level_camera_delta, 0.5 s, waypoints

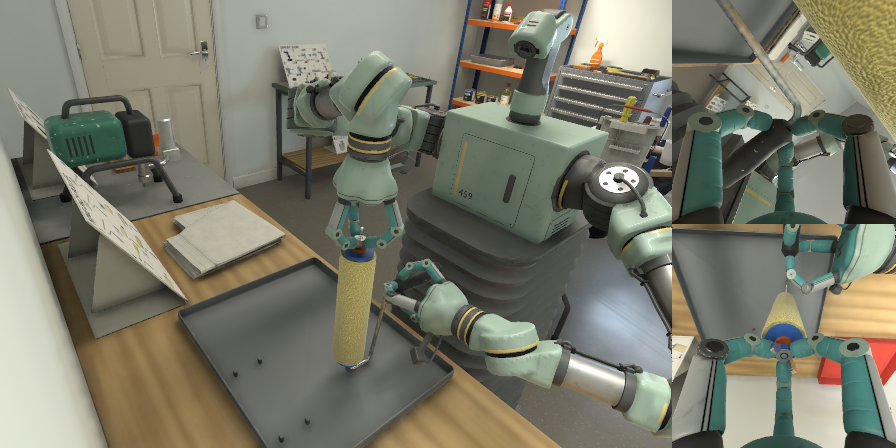R 55 354 552, -1 100 0, 19 0 -98, 15, tips 0 -16 132, 15 8 132, -11 7 132. L 139 484 625, -62 12 77, -77 -25 -58, 23, tips 0 17 129, 21 -10 131, -16 -7 131. Base. Camera 654, 3 50 87, 100 -6 0

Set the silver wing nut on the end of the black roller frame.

R501479501500520500515t500493500i504503500m493504500 L499500500500500500486t501498499i476506484m519502487 B500500500
